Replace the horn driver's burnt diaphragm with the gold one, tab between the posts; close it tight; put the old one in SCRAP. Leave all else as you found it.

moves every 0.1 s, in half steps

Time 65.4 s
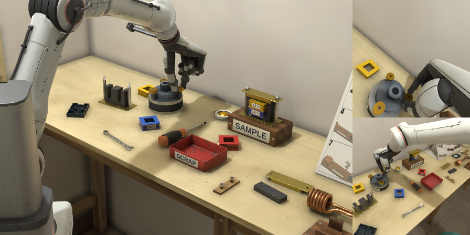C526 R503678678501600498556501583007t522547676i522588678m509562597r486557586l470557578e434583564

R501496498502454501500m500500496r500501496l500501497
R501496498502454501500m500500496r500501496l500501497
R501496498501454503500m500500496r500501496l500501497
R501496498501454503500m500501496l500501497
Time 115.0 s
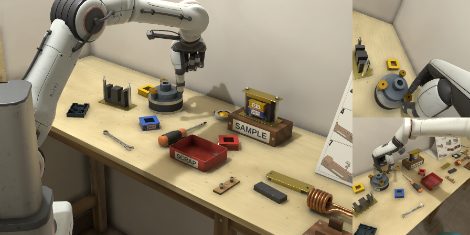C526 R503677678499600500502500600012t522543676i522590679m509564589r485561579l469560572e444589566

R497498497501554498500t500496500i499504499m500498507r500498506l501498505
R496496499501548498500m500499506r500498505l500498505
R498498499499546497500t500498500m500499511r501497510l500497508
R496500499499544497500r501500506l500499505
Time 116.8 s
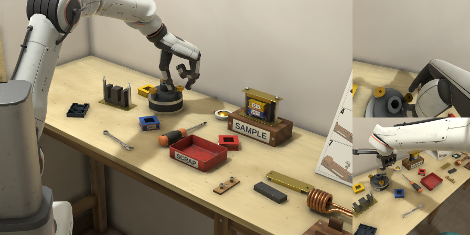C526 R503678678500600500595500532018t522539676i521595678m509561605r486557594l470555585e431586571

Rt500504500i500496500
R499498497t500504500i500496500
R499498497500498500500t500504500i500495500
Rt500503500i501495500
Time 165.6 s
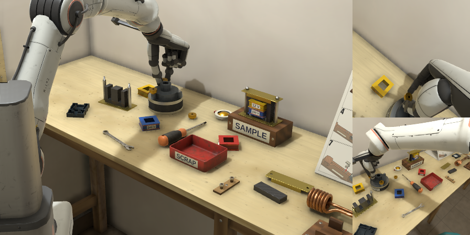C526 R490678694500600499557500582007t521546676i522588678m510562591r486559580l469559573e432588573

R499494497502480501500
Ri502486496m500502498r499502499l500501499
R499496497
hold
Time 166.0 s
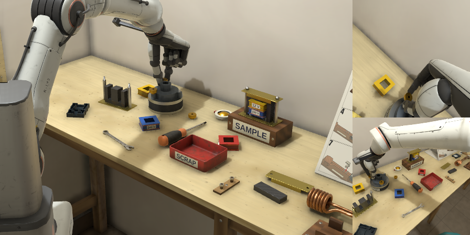C526 R490678694500600500552500585009t522546676i522587678m510564589r485561579l468560572e433588573

Rt501509498i502488497
R499496497500506500500t500504499i500495499
R497496497500514500500t500499500i500501500
R497496497500530500500t500499500
R499496497499546502500t500498500i500501500
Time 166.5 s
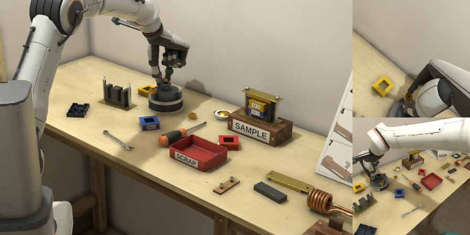C526 R490678694500600500562500578011t521545676i522590679m510564589r485561579l468560572e432588573

R499496497500554500500t501497500i500501500
R499498497498558499500t500495500i499504499m500499501r500499501l500500501
R498498499498562499500i499505499m500497505r500499502l501497504
R500498500498564499500t500497500m500496508r500497509l502495506
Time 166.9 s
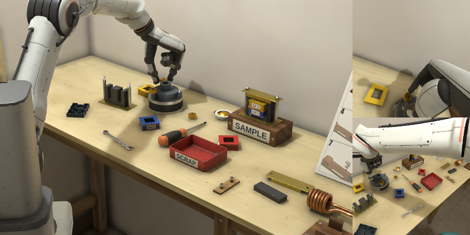C526 R490677694499600501590501544016t521540676i521593678m510563591r486560581l468559573e429591578

R501500498496564499500i500501500m499499510r500497507l501498505
R499500497496564499500m499500506r501496506l501499503
R498502499496562499500m499500504r500498504l501500502
R498500499498558499500m500500503r500500503l501500502
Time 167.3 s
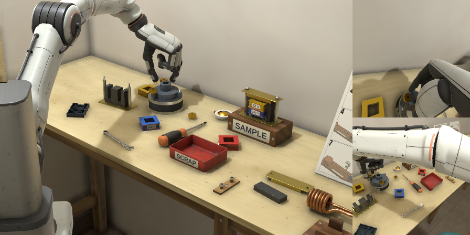C526 R490677694500600501600500497017t522539676i521595678m509561600r486555589l469556579e428602590

R501502498498554499500m500500503r500500503l500500502
R501502498496546501500m500500503r500501502l500500502
R499506497496534501500m500501503r500501502l500500502
R497506497497520501500r500501502l501500503
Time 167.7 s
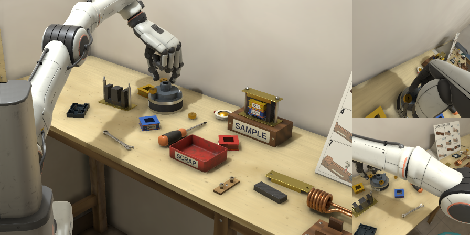C526 R491677694500600501593500463017t522539676i521595678m509560603r486556592l469556582e430619601

Rm500501502
R499502496i500499500l501500502
R499500496
hold
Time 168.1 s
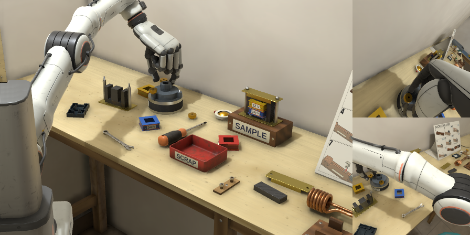C526 R490678694500600500592500461017t522539676i522595678m509561605r486557594l470556584e431623603

Ri500498500
Rt500504500i500494500
hold
Ri500494500
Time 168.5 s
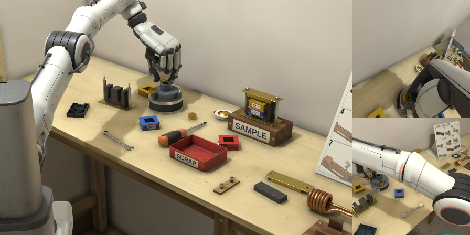C526 R490678694500600500592500461012t522542676i522590678m509561605r486557594l470556584e431623603

Rt500503500i501494500
R499498497500498500500t500499500i501494500
R499498497500496500500t500501500i500497499
R499498497500486500500t500506498i500493497m500500498r500501498l500500498
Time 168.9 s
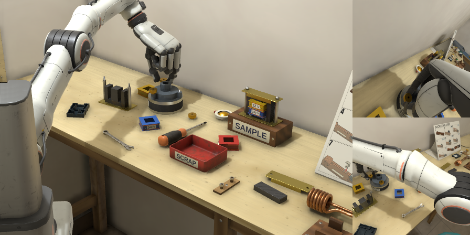C526 R491678694500600500593500463011t522542677i522587679m509561605r486557594l470556584e431621602

R498498499500474500500t500511497i501489496m500500495r500500496l500500496
R498496499503460499500t501512497i502488496r500500496l501500496
R499496497503448499500m500500495r500500496l501501496
R497496497502440501500m500500495r500500496l501501496
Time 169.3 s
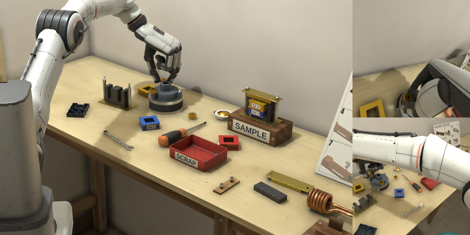C526 R491678694500600499600500495008t523544676i522586678m509562599r486557589l470556579e429606593

R496496499502432501500t500511497r500500496
R496496499504424499500m500500496r499501496l500501497
R497496497504424499500m500500496r499501496l500501497
R497494497504426499500
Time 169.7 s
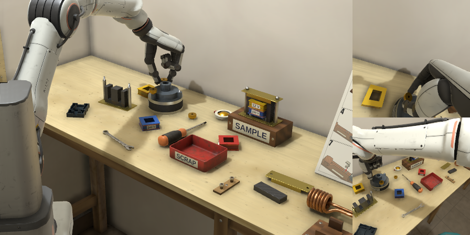C526 R490678694500600498587501549008t523546676i522587678m510562594r486558583l470558575e429592580

R496496499504430501500t499509498i502487496m500500496r500501497l500501497
R499496497504438501500
R499494497504450501500t499508498i502486496m500501497r500502498l500501498
R499494497504462501500
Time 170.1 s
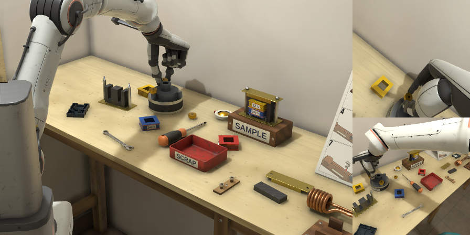C526 R490678694500600499559501581008t522546676i522587678m510563590r486559581l469559573e432588574

R499494497502476501500
R499494497502490501500m500501499r499502498
hold
hold
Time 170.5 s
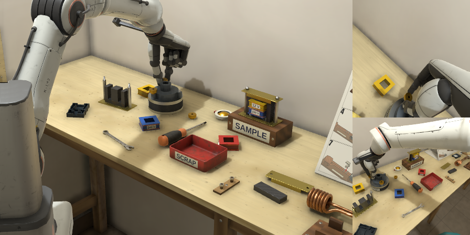C526 R490678694500600500553500585009t522546676i522587678m510564589r485561579l469559572e433588573

R497496497502508501500t500504499i501493498r501500500
R497496497500518500500t500499500i500499500m500499500r500499501
R497494497499532502500i500501500
R497496497499546502500t500498500i500501500
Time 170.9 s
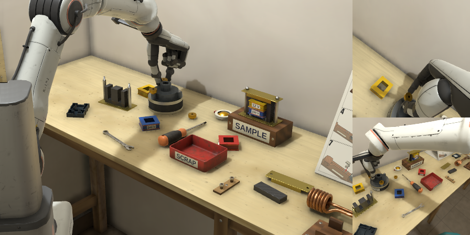C526 R490678694499600500567501574011t522544676i522590679m510563589r486560580l469559572e432588573

R498496499500554500500t500498500i500501499
R498496499499560497500t500497500i500501499
R499496497498564499500i499503499
R501496498498566499500
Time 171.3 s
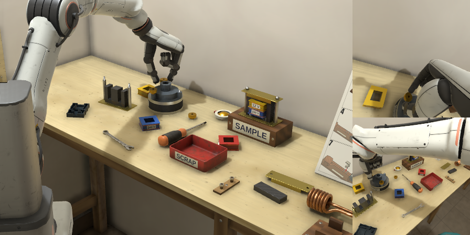C526 R490677694499600501593501537015t521542676i521592678m510563589r486560580l469559572e429591579

R501498498496566499500i500502500
R498500499496564499500t500498500m500499507r500497504l501498505
R500500500498562499500m499500510r501498509l500498504
R501500498498558499500t500498501m499499512l500497508
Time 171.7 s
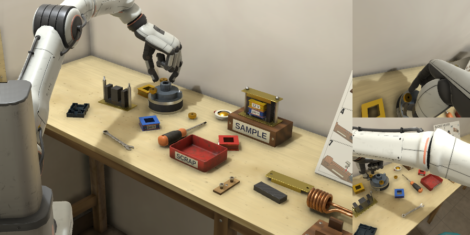C526 R490677694500600501599501490017t521540676i522594678m509562597r486557587l469557576e428602590

R501500498496554501500r500500504
R499502497496544501500m500499505r499500503l501500504
R499506497498532499500m500500503r499500503l501500502
R499504497500518500500m500501503l501500502
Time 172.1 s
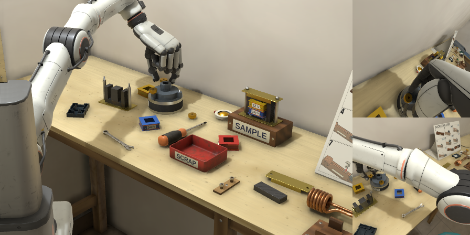C526 R490678694500600501592500461017t521539677i522594678m509561603r486557591l469556582e430619601

Rr500500503l501500502
Rl501500502
R499498496m500500501
hold
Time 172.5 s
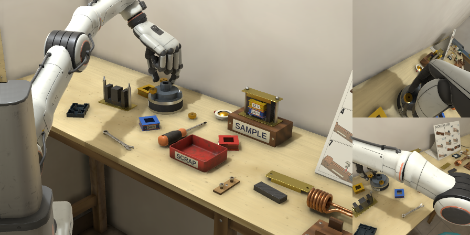C526 R490678694500600501592500460018t521539677i522594678m509561605r486557593l470556584e431622603

Rt500503500
Rt500506500i500496501
hold
R499498497500498500500t500505500i500495500
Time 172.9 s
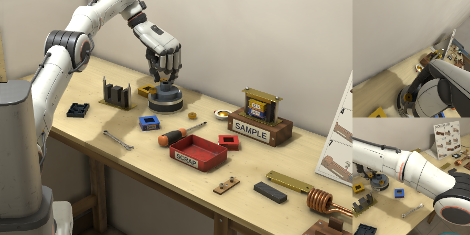C526 R490678694500600500592500461011t521544677i522591679m509561605r486557593l470556584e431622602

Rt500500499i500493500
R501498498500498500500i501493500
R501498498500496500500i501493500
R499498497500484500500t500506499i500496498
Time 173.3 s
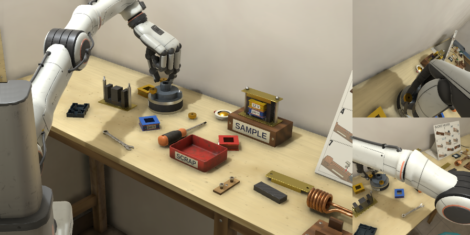C526 R491678694500600500593500464010t521542676i522586679m509561605r486557593l470556584e431621602

R499498497500470500500t501512498i501493497m500500496r500500496l500500497
R499496497500456500500t501516497i502489496l501500496
R499496497503446499500m500500495r500500496
R499496497503440499500i502488496m500500495r500500496l501501496
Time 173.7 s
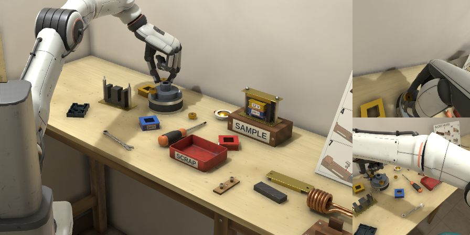C526 R490678694500600499600500498008t522545677i522586678m509562601r486557589l470556580e429605592

R499496497503432499500t501513496r500500496
R499496497504424499500m500500496r500501496l501501497
R497496497504424499500m500500496r500501496l500501497
R497496497504426501500
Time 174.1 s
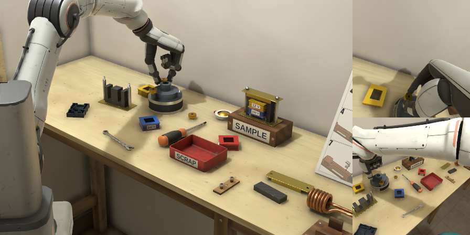C526 R490678694500600499586501551007t522547676i522588678m509562595r486558584l470557576e429592579

R499496497502432501500t500511497m500500496r500501496l500501497
R499494497504440501500m500500496l500501497
R499494497504452499500
R501494498504466499500m500501497r499502498l500501498
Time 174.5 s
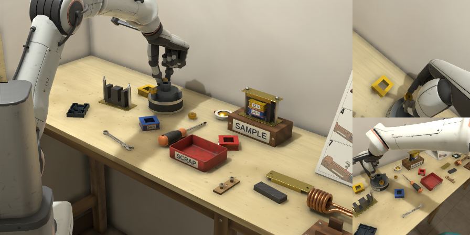C526 R490678694501600499558500582007t521547676i522588678m510562591r486559581l469559573e432588573

R499494497504480501500
hold
hold
R498494499500506500500t501509498i501487497m500501499r500501499
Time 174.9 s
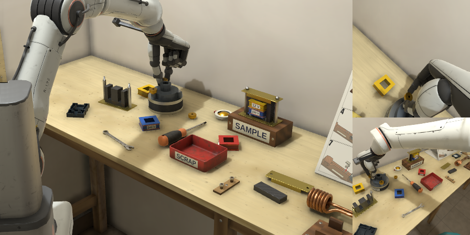C526 R490678694500600500553500585008t521547676i522588678m510563589r486560580l469559572e433588572

R498496499499516502500t501504499i501494499m500501500
R497496497499534502500t501500500i500501500m500500501r500499500
R497494497500548500500t501499500m500499501r500499500
R499494497499556497500t501498500i500501500
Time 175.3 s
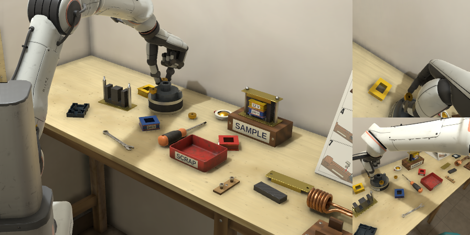C526 R490677694499600501575500567010t521545676i522590679m510563590r486560580l469559572e431588574

R501496498498560499500t500497500i500501500
R501498498498562499500t500496500i500503500
R499500497498564499500t500496500i499504499m500500503r500497504l501497503
R498500499498564499500t500496500m499499510r500498509l501497508
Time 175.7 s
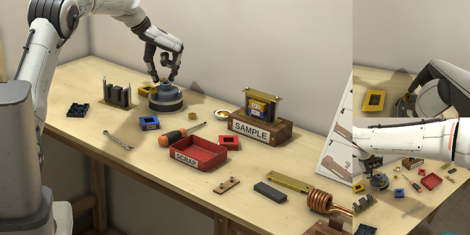C526 R490677694499600501597501525016t521541676i522594678m510563591r486558582l469557574e428593581

R498500499496564499500m499500508r500499507l500498506
R501500498496562499500m500500504r500500504l500499504
R501502498496558499500i500499500m500500503r500500503l500501504
R501502496496554501500m500500503
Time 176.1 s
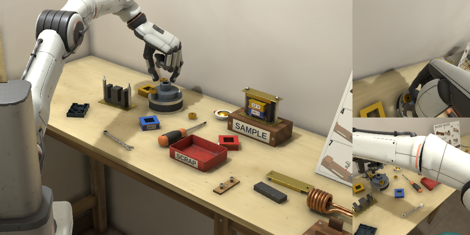C526 R491677694500600501598500480018t521539676i521595678m509562599r486557589l469556581e429606593

R499504497497544501500r500500503l501501504
R497506497497532501500m500500503r500500503l501500502
R497504497497518501500m500500503r500500503
Rm500500503r500500503l500499501
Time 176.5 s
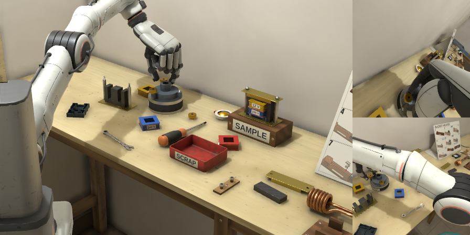C526 R490677694500600500592500460018t521539676i522595678m509562602r486557593l470557583e431622603

Rm499500503
R499500496
Rt500501500i500497500m500500502
Rt500504500i500495500
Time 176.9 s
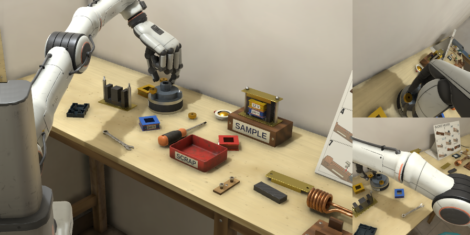C526 R490678694499600500592500461017t521540676i522594678m509561605r486557594l469556584e431623603

R499500496i500494500
Ri500494500
R499498497501498498500t500503500i500494500
Rt500498500i500494500
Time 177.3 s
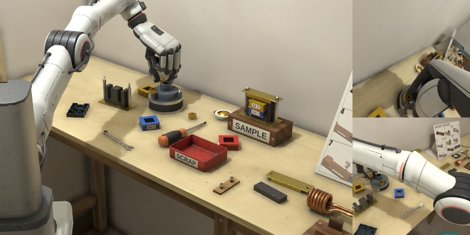C526 R490678694500600500592500461010t521543676i522587679m509561605r486557594l469556584e431622602

R499496497500496500500t501500500i500497499
R501498498500484500500t500505499i501493498m500500498r500500498l501500499
R499498497500470500500t501511498i502489496m500499495r500500496l501501496
R498496499502456501500t501512497i502488496r500500496
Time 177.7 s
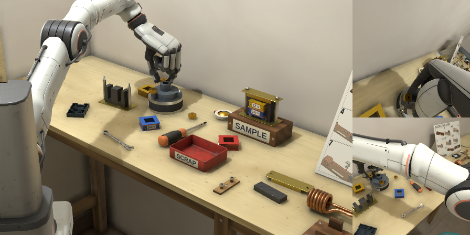C526 R491678694500600499597500477009t522543676i522585678m509561602r486557591l470556582e430614598

R498496499502446501500m500500495r500500496l501501496
R496494499503440499500t500512497i502487496m500500495r500500496l501501497
R496494499503432499500r500500496l501501497
R497494497504424499500m500500496r500501496l500501497
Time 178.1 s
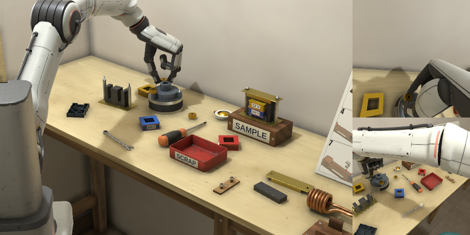C526 R491678694500600498597501525008t522545676i522586678m509561597r486557586l470558578e429598586

R497496497504424499500m500500496r499501496l500500497
R495496496504426501500t499510497m500500496r499501496l500501497
R495496496504430501500m500500496r499501496l500501497
R497496497504440501500
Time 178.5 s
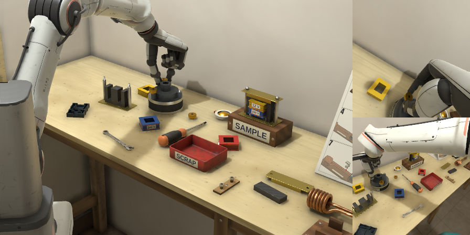C526 R490678694500600499570501571007t522546676i522587678m510562592r486558582l469559574e431589575

R497494497504452501500m500501497r500502498l500501498
R497494497502466501500
R497494497502480501500t500508498m500502498r500502499
hold
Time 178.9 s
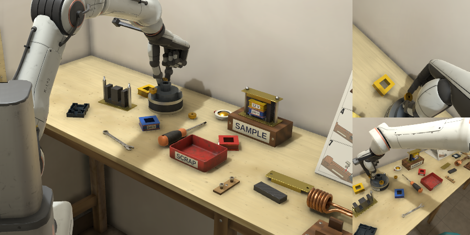C526 R490678694501600499553500585008t522546676i522587678m510563589r486560580l469560572e433588573

hold
R499498497500500500500
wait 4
R499498497
hold
hold
hold
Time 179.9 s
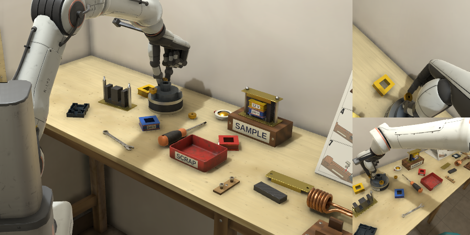C526 R491678694500600500553500585009t522545676i522587678m510564589r486560580l469560572e433588573

R497496497500508500500t500505499i502491498
R495494496499518502500t500501500i500498500
R495494496499532502500t500499500i500501500
R497496497500546500500t500498500i499501499r501500500l499500500
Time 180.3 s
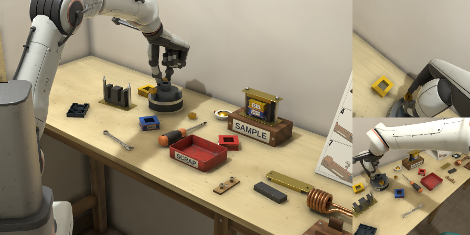C526 R490678694499600500564501577010t521545676i522589679m510564589r486560580l469560572e432588573

R499496497500556500500t501497500i500501499
R501494498500560500500t501497500i500501499
R499496497498562499500t500496500i500505500m500498504r499499502l501500502
R499498497496564499500m499499506r500496505l502497505
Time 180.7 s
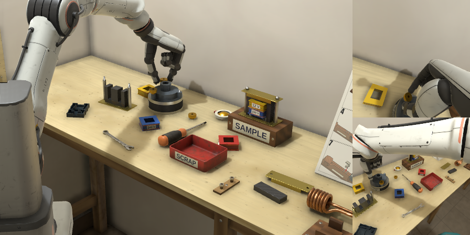C526 R490677694499600501590501543015t522541676i522592678m510563590r487560580l468560573e429591578

R500500500496566499500i500503500m500496508r499498508l502495506
R500500500498564499500m499500509l501498505
R501498498498562499500i500499500r499500504l500499503
R501498498496558499500m500502505r500500503l500500502
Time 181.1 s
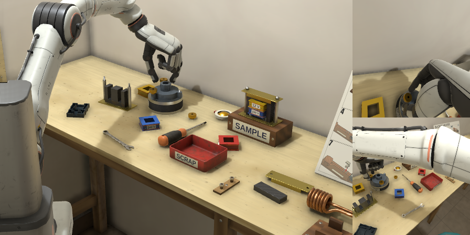C526 R490677694499600501600501496018t522540676i522595678m509561600r486558588l469556579e429602590

R501500498496554499500m500500503r500500503l500500502
R499504497498544499500m500500503r500500503l501500502
R497504497497532501500m500500503r500500503l501500502
R497504497497518501500r500500503l501500502
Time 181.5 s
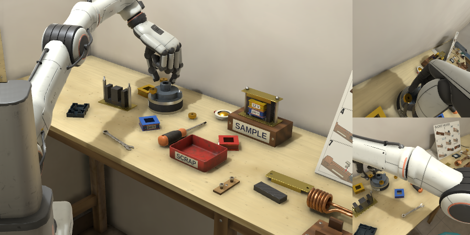C526 R490677694500600501593500463018t521539676i522595678m509561604r486557592l470556582e430619601

R499502497l500500502
Rl500500502
hold
Ri500497500
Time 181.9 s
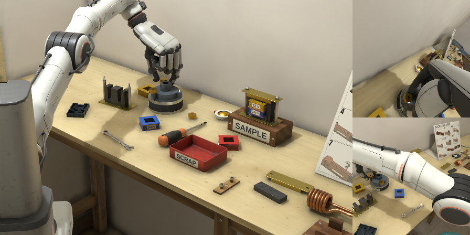C526 R490678694500600500592500460017t521539676i522595678m509562605r486558594l469556584e431623603

Rt500503501i500494500
Ri500494500
R499498497500498500500t500504500i500493499
Rt500505500i501493500
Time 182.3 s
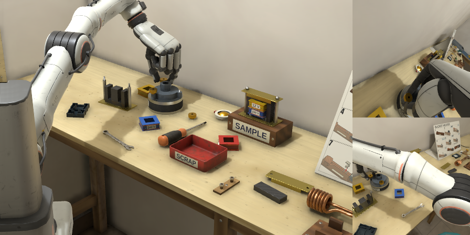C526 R490678694500600500592500461011t522543677i522587678m509562605r486558594l469556584e431623603

Rt500505500
R499498497502496501500t500503499i500497499
R499498497500484500500t500507498i500493497m500500497r500500497l501500498
R501498498500470500500t501511496i502488495m500499495r500500496l501501496
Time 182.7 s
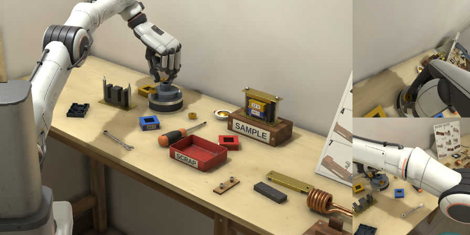C526 R490678694500600499595500469009t522544677i522586678m509562604r486558592l470556583e430618601

R499496497503454499500t500512496r500500496
R499496497503444499500t500513496i502488496m500500495r500500496l501501496
R496496499503438499500m500500495r500500496l501501497
R498494499503430499500r500500496l501501497
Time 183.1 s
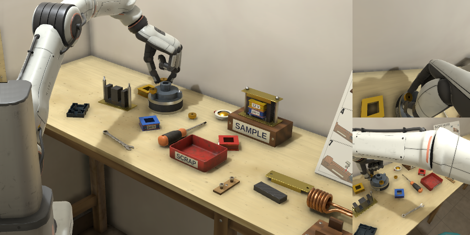C526 R490678694500600499599500512008t522545676i522586678m509561597r486558587l470557578e428601589

R497494497503424499500t501512497m500500496r500501496l500501497
R497494497504422501500m500500496r500501496l500501497
R497494497504426501500
R497496497504432501500t500510498m500501496r499501496l500501497
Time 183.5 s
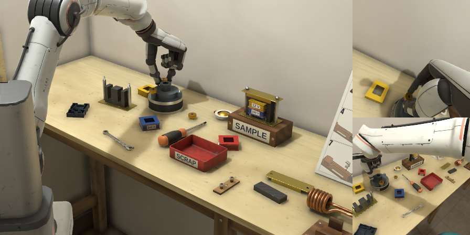C526 R490678694500600498577501564007t522546676i522588678m510562593r486558583l470558575e430590577

R497496497504442501500
R499494497504454499500
R499494497504466501500i502485496m500502498r500502498l500500499
R499494497502480501500
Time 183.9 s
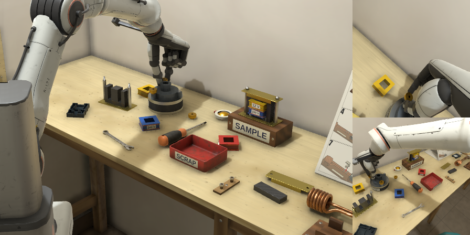C526 R490678694500600500554500584008t521546676i522588678m510564590r486560580l469559573e433588573

hold
hold
R499496497501508503500t501508498i502488497
R497496497499518502500t501503499i501495499
